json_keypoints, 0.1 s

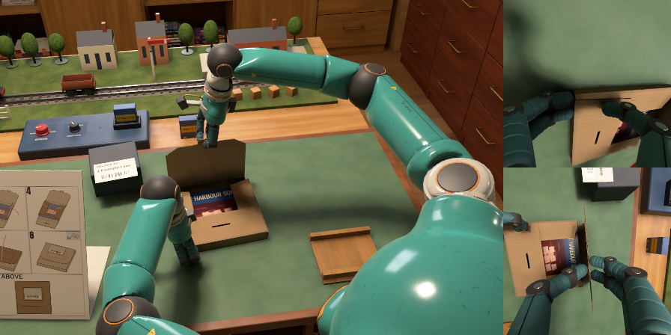R 643 -283 160, 25 3 -97, 71 -69 17, 2, tips 0 -8 141, 12 11 144, -12 12 144. L 573 -108 15, 8 -33 -94, 75 -60 27, 36, tips 0 27 127, 12 -26 130, -12 -25 130. Base. Camera 7 483 920, 42 -64 -65, -83 -55 0
{"right": {"points": [612.7, -286.4, 276.1, 635.1, -275.7, 158.2, 651.0, -291.1, 161.9], "thumb": [0.0, -8.0, 141.0], "index": [11.5, 11.5, 144.3], "middle": [-11.5, 11.7, 144.2]}, "left": {"points": [562.9, -68.9, 128.4, 593.6, -125.1, 23.1, 551.7, -91.3, 7.8], "thumb": [0.0, 27.4, 127.2], "index": [11.5, -25.9, 130.3], "middle": [-11.5, -25.5, 130.1]}, "base": [0.0, 0.0, 0.000]}

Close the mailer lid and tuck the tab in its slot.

{"right": {"points": [613.5, -286.8, 271.9, 633.4, -273.5, 153.4, 654.1, -293.6, 158.2], "thumb": [0.0, -12.0, 145.0], "index": [11.5, 11.5, 146.3], "middle": [-11.5, 16.7, 146.2]}, "left": {"points": [563.6, -69.2, 121.8, 587.5, -120.3, 13.9, 556.6, -95.5, 3.1], "thumb": [0.0, 26.2, 128.3], "index": [11.5, -24.0, 130.2], "middle": [-11.5, -22.6, 129.2]}}
